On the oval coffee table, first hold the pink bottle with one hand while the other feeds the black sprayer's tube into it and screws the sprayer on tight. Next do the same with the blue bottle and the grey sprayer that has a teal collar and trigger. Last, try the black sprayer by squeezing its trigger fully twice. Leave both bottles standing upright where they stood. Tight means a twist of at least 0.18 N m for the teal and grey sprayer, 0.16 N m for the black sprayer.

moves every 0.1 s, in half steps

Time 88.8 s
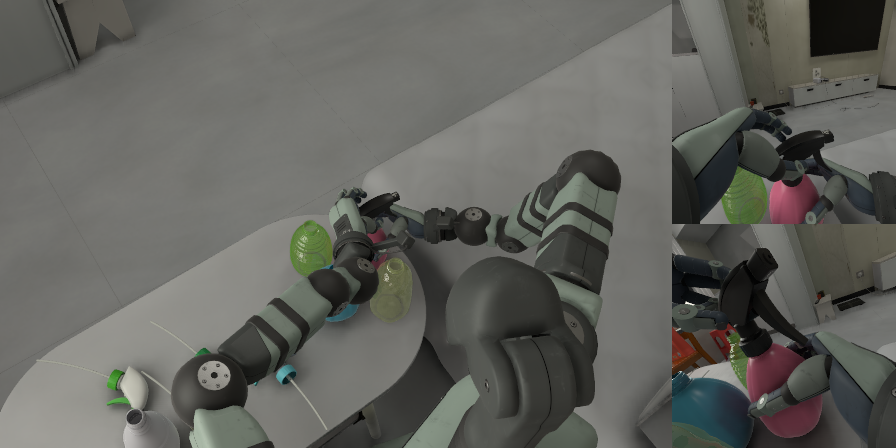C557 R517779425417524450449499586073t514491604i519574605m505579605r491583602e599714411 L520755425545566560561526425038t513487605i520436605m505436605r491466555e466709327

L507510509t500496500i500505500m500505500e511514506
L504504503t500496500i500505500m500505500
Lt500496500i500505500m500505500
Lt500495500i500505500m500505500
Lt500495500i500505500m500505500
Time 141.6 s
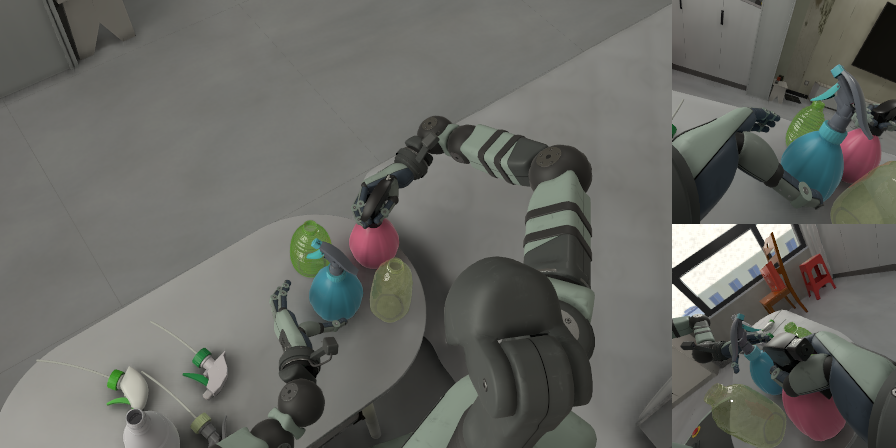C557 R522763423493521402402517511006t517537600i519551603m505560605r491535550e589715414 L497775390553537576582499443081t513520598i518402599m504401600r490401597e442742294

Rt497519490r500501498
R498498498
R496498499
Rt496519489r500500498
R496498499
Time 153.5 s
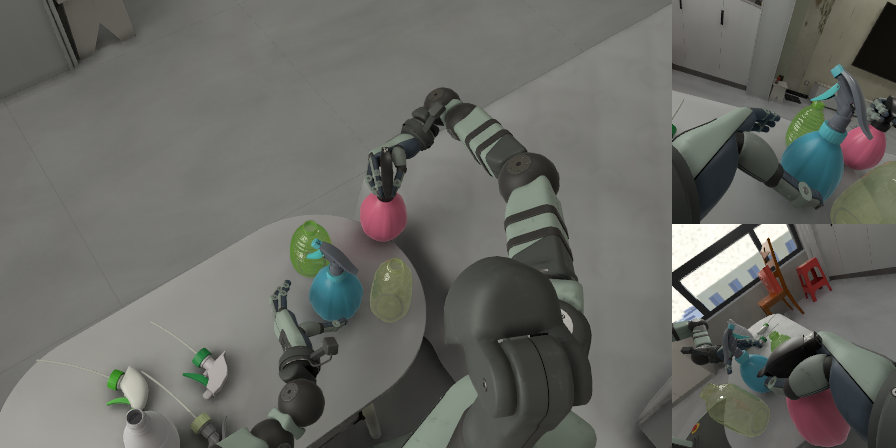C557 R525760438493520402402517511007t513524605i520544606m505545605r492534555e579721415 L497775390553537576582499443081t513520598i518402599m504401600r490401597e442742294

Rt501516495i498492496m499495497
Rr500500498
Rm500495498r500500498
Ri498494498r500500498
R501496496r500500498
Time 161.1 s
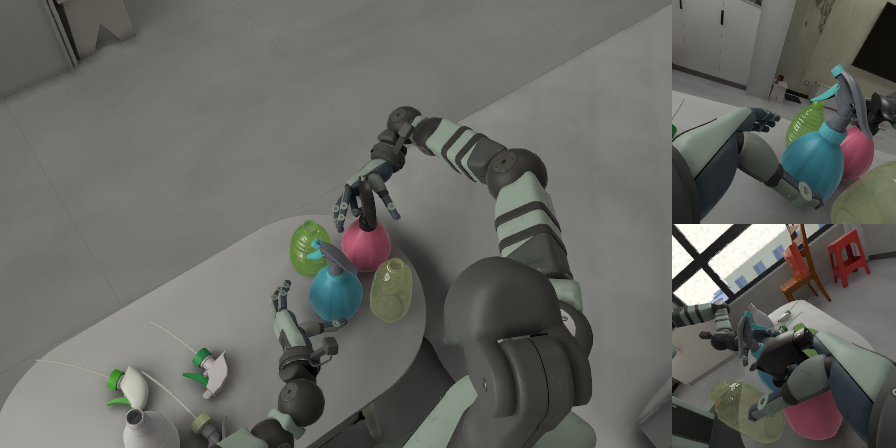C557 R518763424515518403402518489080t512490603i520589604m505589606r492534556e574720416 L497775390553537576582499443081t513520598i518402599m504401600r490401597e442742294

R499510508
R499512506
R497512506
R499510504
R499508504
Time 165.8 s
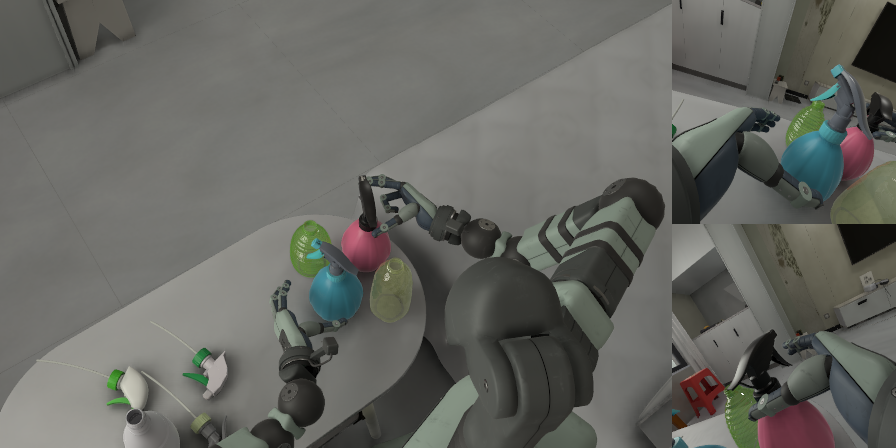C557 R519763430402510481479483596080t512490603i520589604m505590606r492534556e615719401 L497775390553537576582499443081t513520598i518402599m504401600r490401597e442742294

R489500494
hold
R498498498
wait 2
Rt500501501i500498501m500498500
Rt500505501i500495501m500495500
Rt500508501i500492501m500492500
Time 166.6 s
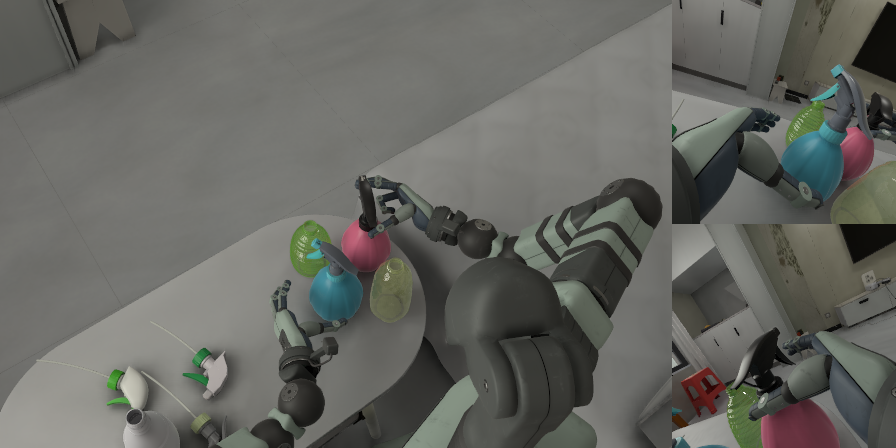C557 R518763430403510480479483596080t512491604i520586605m505587606r492534556e614720402 L497775390553537576582499443081t513520598i518402599m504401600r490401597e442742294

Rt500511501i500491500m500490500
Rt500510501i500490500m500489500
Ri500490500m500489500
Rt500493499i500499500m500500499
Rt500504501i499497500m500497499r500500499
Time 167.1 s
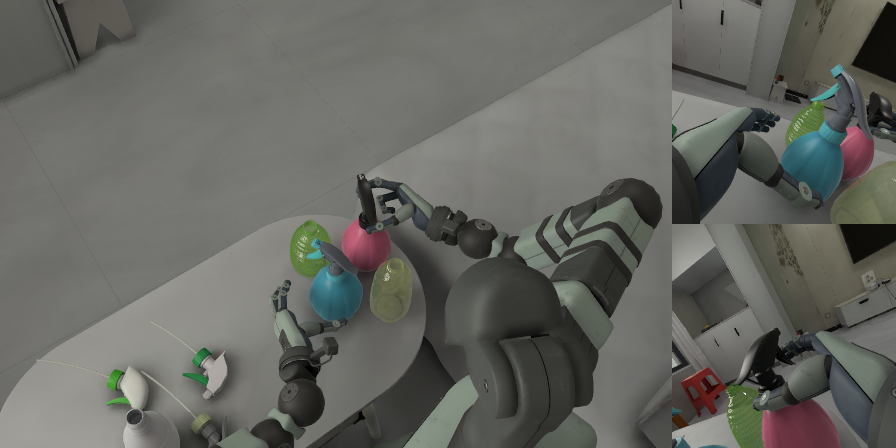C557 R518763430403510480479483596066t512497605i520574606m506577605r492534556e614719402 L497775390553537576582499443081t513520598i518402599m504401600r490401597e442742294

Rt501520502i499492500m499493499r500500497
Rt501531500i499485499m499485498
Rt501527500i499485499m500484498r500500498
Rt501523498i499484498m500486498r500500498
Rt502522497i499483498m500489498r500500498
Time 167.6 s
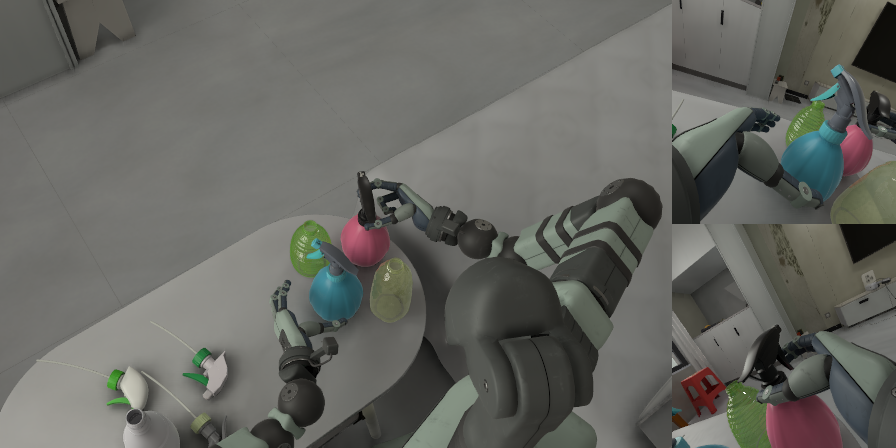C557 R518763430403510480479483596051t512506606i519570605m505569604r492534552e614720402 L497775390553537576582499443081t513520598i518402599m504401600r490401597e442742294

Rm500489498r500500498
Rt502524497i499484498r500500498
R501498496
Rt502525497r500500498
R501498494
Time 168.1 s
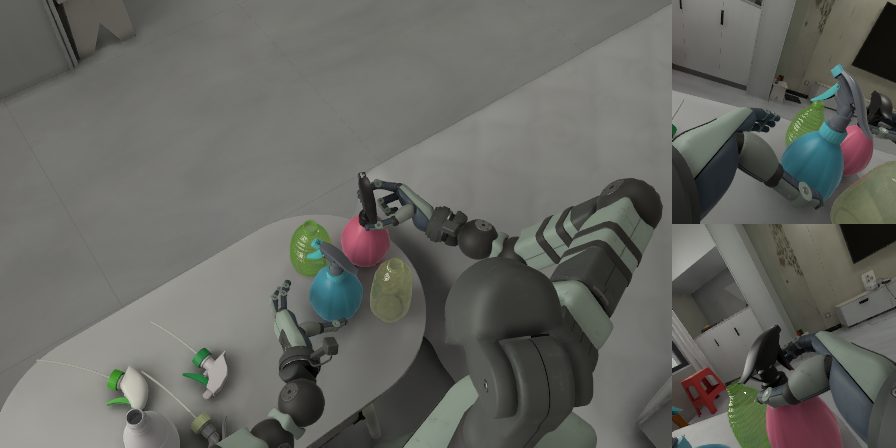C557 R518763430403510480479483596050t512506606i520569605m506568604r492534549e614719402 L497775390553537576582499443081t513520598i518402599m504401600r490401597e442742294

R501498494
R501498492t502524497r500501499
R501498492
R501498494
R501498496
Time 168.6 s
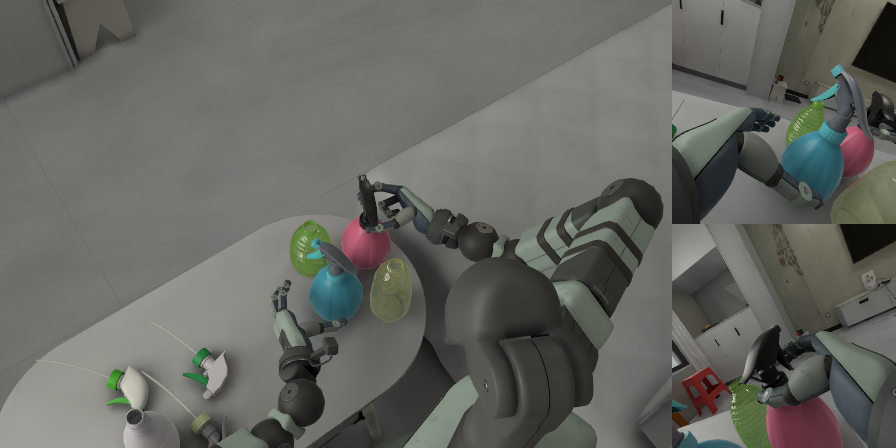C557 R518763428403510480479483596050t512506605i520569605m506568604r492535548e614719401 L497775390553537576582499443081t513520598i518402599m504401600r490401597e442742294

R501498496r500501499
hold
hold
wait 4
R500498498t504537492i499478496m499484496
Rt504540490i498477495m499482495
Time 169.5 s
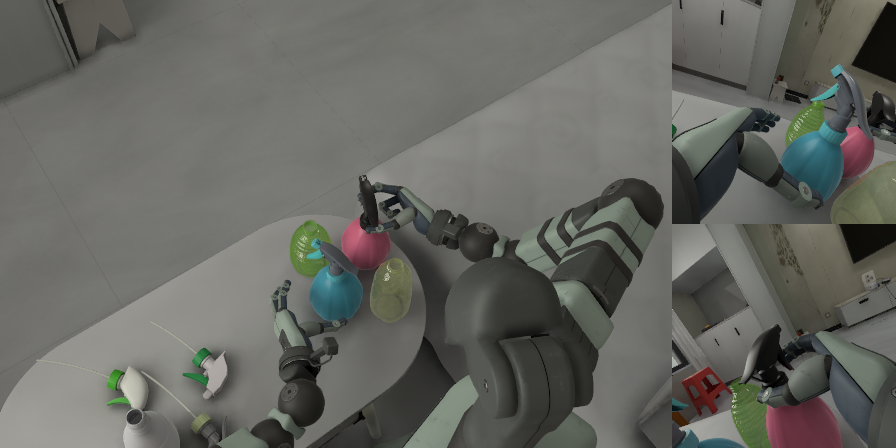C557 R518763428403510480479483596049t512507605i520568605m506568604r492536547e615719401 L497775390553537576582499443081t513520598i518402599m504401600r490401597e442742294

R501498496t504542488i498474494m499479495
Rm499479494
hold
Rt505542488
hold
hold
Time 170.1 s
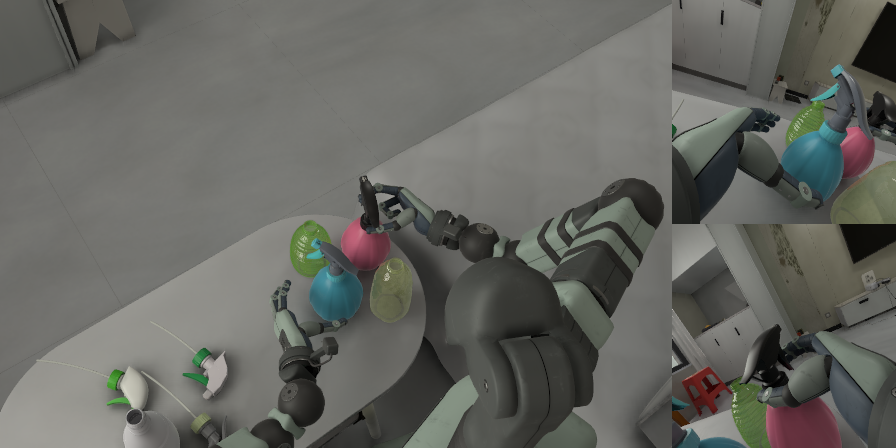C557 R518763428403510480479483596048t512507605i520568605m506568605r492536547e615719401 L497775390553537576582499443081t513520598i518402599m504401600r490401597e442742294

R500498500t502523497i499487498m499489498
R499498504t499500500i500499500m500499500
R499498506i500501500m500501500
R499498506t500501500
R499500506t500504501i500499500m500498500
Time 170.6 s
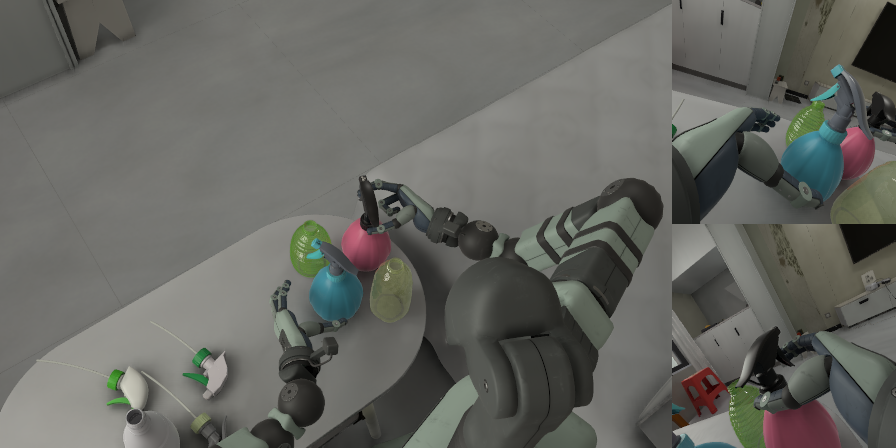C557 R518763429403510480479483596060t512499604i520571605m506573605r492536547e614719401 L497775390553537576582499443081t513520598i518402599m504401600r490401597e442742294

R497500504t500504501i500499500m500497500
R498498502t500502501i500503500m500500499
R500498500t499500500i500509499m499505499r500499504
Rt500497500i499514499m499509499
Rt500493499i499512500m498513500r500499504
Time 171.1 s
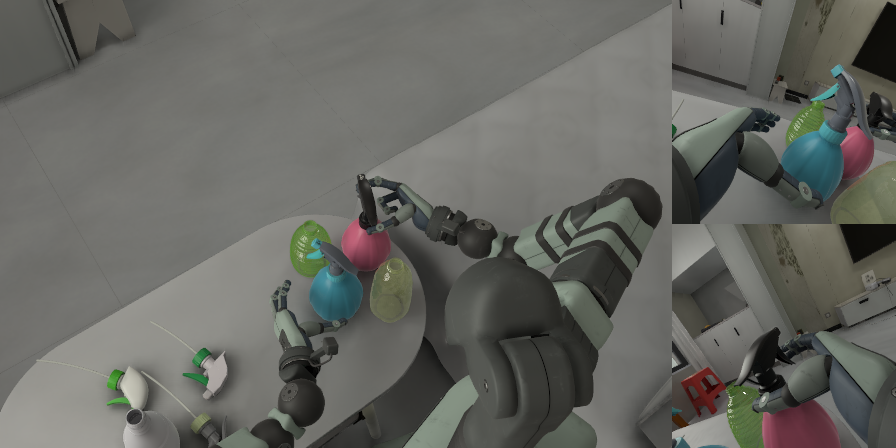C557 R518763430403510480478483596074t512495605i520583605m506581605r492535550e614719402 L497775390553537576582499443081t513520598i518402599m504401600r490401597e442742294

Rt500492498i500509499m499512500r500499504
Rt500495499m500506501r500499504
hold
Rr500500502
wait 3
R506498499
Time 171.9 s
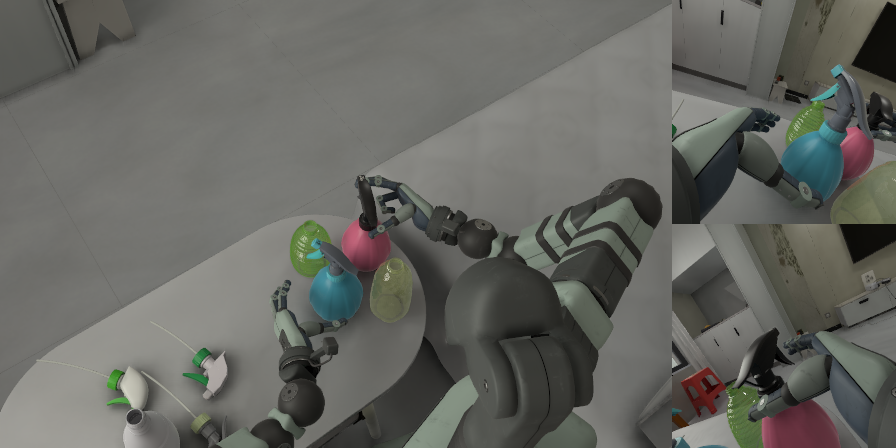C557 R518763430403510480479483596080t512489603i520589604m505590606r492534555e614719402 L497775390553537576582499443081t513520598i518402599m504401600r490401597e442742294

R512496500
R522496503
R532494505
R544494506
R547492507
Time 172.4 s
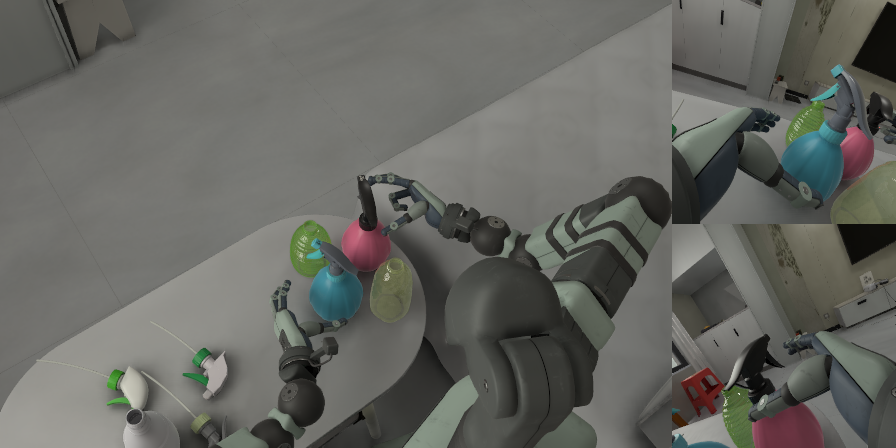C557 R525762431403510480479483596080t512489603i520589604m505590606r492534555e617716400 L497775390553537576582499443081t513520598i518402599m504401600r490401597e442742294

R540494506
R528494504
R514496502
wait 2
R500498498
hold
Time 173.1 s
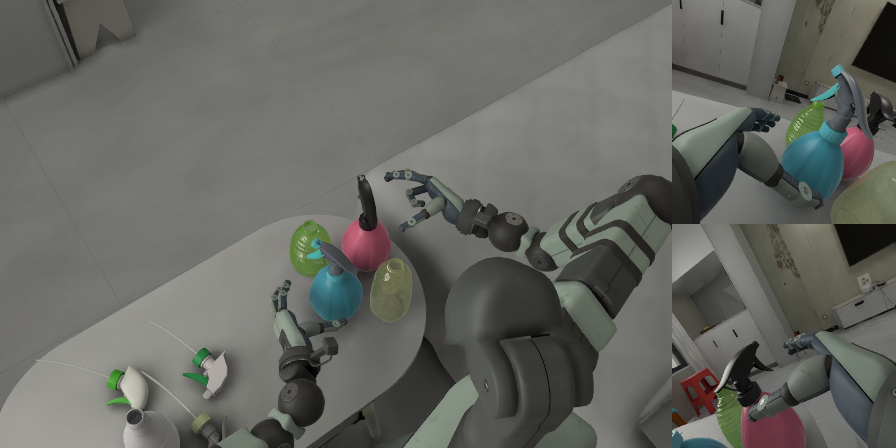C557 R531762433403510480479483596080t512489603i520589604m505590606r492534555e619714399 L497775390553537576582499443081t513520598i518402599m504401600r490401597e442742294

hold
R502500498
hold
hold
hold
hold
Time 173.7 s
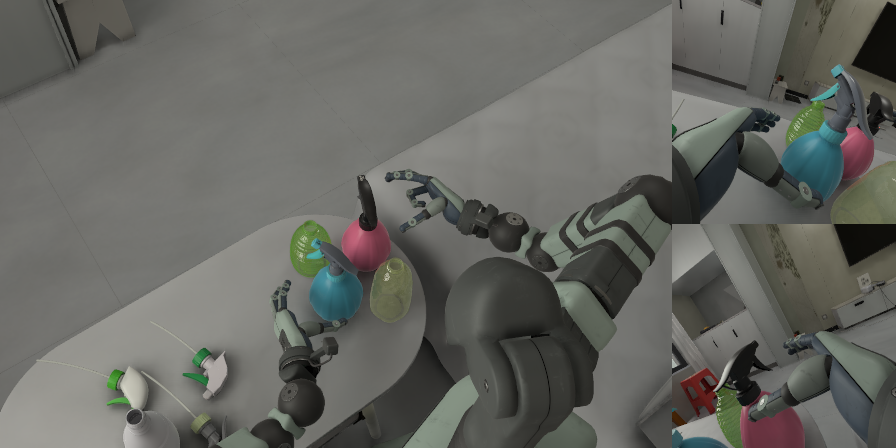C557 R532762433403510480479483596080t512489603i520589604m505590606r492534555e619714399 L497775390553537576582499443081t513520598i518402599m504401600r490401597e442742294

hold
hold
hold
hold
hold
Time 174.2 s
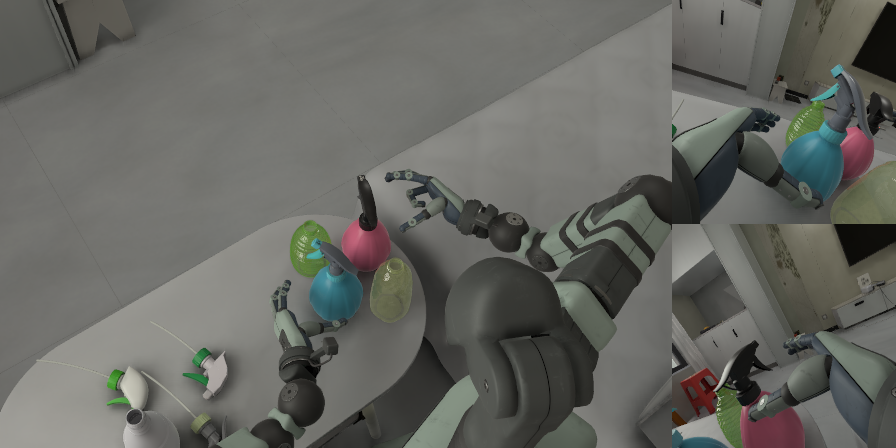C557 R532762433403510480479483596080t512489603i520589604m505590606r492534555e619714399 L497775390553537576582499443081t513520598i518402599m504401600r490401597e442742294

done
